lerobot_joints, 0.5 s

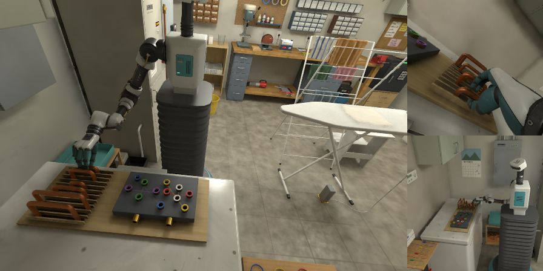R joints -7 29 108 12 -31 18, 503 -358 60, 52 -1 -86, 86 -1 52, 27, tips 15 26 124, 24 68 125, 6 68 125, -10 40 67, -22 39 60. Torso joints 390. Base. Camera 1041 118 695, -79 1 -61, -5 100 8
{"j1.pos": -7.1, "j2.pos": 28.9, "j3.pos": 108.1, "j4.pos": 11.8, "j5.pos": -31.2, "j6.pos": 17.9, "grip.pos": 28, "thumb_x.pos": 15.1, "thumb_y.pos": 25.7, "thumb_z.pos": 124.3, "index_x.pos": 23.6, "index_y.pos": 67.7, "index_z.pos": 125.1, "middle_x.pos": 5.9, "middle_y.pos": 67.8, "middle_z.pos": 125.4, "ring_x.pos": -9.9, "ring_y.pos": 40.0, "ring_z.pos": 66.5, "little_x.pos": -21.5, "little_y.pos": 39.1, "little_z.pos": 60.1, "t1.pos": 389.8, "forward.pos": 0.0, "left.pos": 0.0, "turn_left.pos": 0.0}

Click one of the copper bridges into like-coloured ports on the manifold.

{"j1.pos": -7.1, "j2.pos": 28.9, "j3.pos": 108.2, "j4.pos": 11.8, "j5.pos": -31.2, "j6.pos": 18.0, "grip.pos": 12, "thumb_x.pos": 15.2, "thumb_y.pos": 34.2, "thumb_z.pos": 124.3, "index_x.pos": 23.6, "index_y.pos": 60.0, "index_z.pos": 125.1, "middle_x.pos": 5.9, "middle_y.pos": 58.2, "middle_z.pos": 125.4, "ring_x.pos": -10.0, "ring_y.pos": 40.1, "ring_z.pos": 66.7, "little_x.pos": -21.3, "little_y.pos": 39.1, "little_z.pos": 60.2, "t1.pos": 389.8, "forward.pos": 0.0, "left.pos": 0.1, "turn_left.pos": 0.0}
